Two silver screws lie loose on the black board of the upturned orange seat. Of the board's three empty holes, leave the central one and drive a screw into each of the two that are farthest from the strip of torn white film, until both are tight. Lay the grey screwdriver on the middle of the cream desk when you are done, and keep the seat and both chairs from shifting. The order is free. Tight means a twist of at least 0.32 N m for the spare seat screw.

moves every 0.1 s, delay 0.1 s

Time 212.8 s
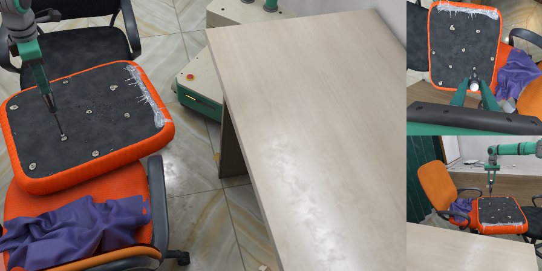C552 R393704450498600497551499414035e428622543

R500505500499517499500e501503499
R500502500499543498500e501502500
R500502500499556498500e501501499
R500502500499560498500e500501500
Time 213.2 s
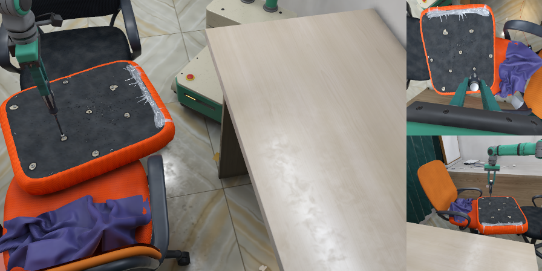C552 R393705450498600497515497401035e428622542

R500502500499561498500e500502500
R501502500499560498500e501502500
R501502500499560498500e501501499
R500502500499560498500e501501499
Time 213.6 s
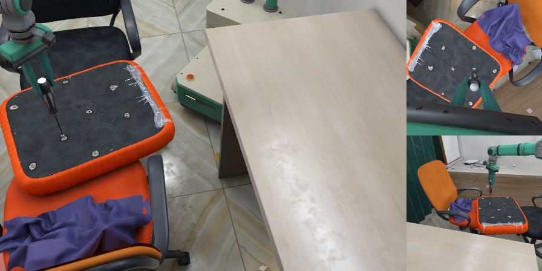C552 R393705450498600497425496434035e428622543

R500502501499560498500e501502499
R500502501499560498500e501502500
R500502501499560498500e501502499
R500502501499561498500e501501499
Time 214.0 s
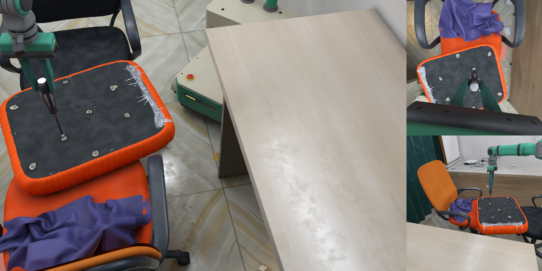C552 R393705450498600497400498506035e428623543

R501502500499561498500e501501499
R500502501499560498500e501502499
R501502500499560498500e501502499
R500502501498560498500e500502500
